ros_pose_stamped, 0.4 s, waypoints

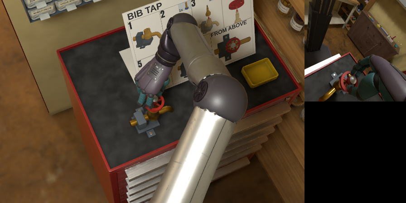R 539 -122 154, 0 0 -100, -61 79 0, 28, tips 15 25 124, 24 68 125, 6 68 125, -10 40 65, -22 40 59. Base. Camera 1 29 1300, 42 -11 -90, -19 -98 4
pose: {position: {x: 0.5395, y: -0.1220, z: 0.1543}, orientation: {x: -0.323, y: 0.946, z: -0.001, w: 0.000}}
gripper: {position: 0.0276}
thumb: {thumb_x: 0.0155, thumb_y: 0.0253, thumb_z: 0.1240}
index: {index_x: 0.0240, index_y: 0.0677, index_z: 0.1254}
middle: {middle_x: 0.0063, middle_y: 0.0680, middle_z: 0.1254}
ring: {ring_x: -0.0100, ring_y: 0.0405, ring_z: 0.0654}
little: {little_x: -0.0220, little_y: 0.0399, little_z: 0.0586}
base: {forward: 0.0000, left: 0.0000, turn_left: 0.000}

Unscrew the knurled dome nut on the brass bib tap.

pose: {position: {x: 0.5389, y: -0.1222, z: 0.1545}, orientation: {x: -0.124, y: 0.992, z: 0.000, w: -0.001}}
gripper: {position: 0.0273}
thumb: {thumb_x: 0.0155, thumb_y: 0.0255, thumb_z: 0.1240}
index: {index_x: 0.0232, index_y: 0.0679, index_z: 0.1254}
middle: {middle_x: 0.0063, middle_y: 0.0680, middle_z: 0.1255}
ring: {ring_x: -0.0100, ring_y: 0.0405, ring_z: 0.0657}
little: {little_x: -0.0210, little_y: 0.0389, little_z: 0.0596}
base: {forward: 0.0000, left: 0.0002, turn_left: 0.000}
